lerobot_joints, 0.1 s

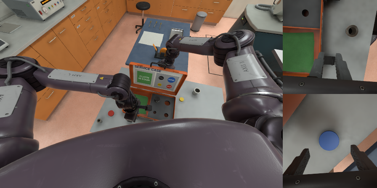R joints 88 30 -123 56 -59 23 9, 589 -284 879, -5 10 -99, 92 38 -1, 83. L joints 84 19 -103 124 -71 -12 77, 271 -13 947, -7 -16 -98, -91 43 -1, 22. Torso joints 808. Base. Head -10 62. Camera 120 -13 1500, 46 -8 -88, -17 -98 0
{"right_j1.pos": 88.5, "right_j2.pos": 29.7, "right_j3.pos": -123.4, "right_j4.pos": 55.7, "right_j5.pos": -59.2, "right_j6.pos": 23.3, "right_j7.pos": 8.9, "right_grip.pos": 75, "left_j1.pos": 84.1, "left_j2.pos": 19.4, "left_j3.pos": -102.9, "left_j4.pos": 123.8, "left_j5.pos": -70.5, "left_j6.pos": -11.5, "left_j7.pos": 76.6, "left_grip.pos": 20, "t1.pos": 808.5, "forward.pos": 0.0, "left.pos": 0.0, "turn_left.pos": 0.0, "pan.pos": -10.0, "tilt.pos": 62.0}

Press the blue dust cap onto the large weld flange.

{"right_j1.pos": 84.7, "right_j2.pos": 30.4, "right_j3.pos": -121.3, "right_j4.pos": 54.2, "right_j5.pos": -57.0, "right_j6.pos": 20.9, "right_j7.pos": 14.0, "right_grip.pos": 75, "left_j1.pos": 84.1, "left_j2.pos": 19.5, "left_j3.pos": -102.9, "left_j4.pos": 123.8, "left_j5.pos": -70.5, "left_j6.pos": -11.5, "left_j7.pos": 76.6, "left_grip.pos": 20, "t1.pos": 808.6, "forward.pos": -0.1, "left.pos": 0.1, "turn_left.pos": 0.0, "pan.pos": -10.0, "tilt.pos": 62.0}
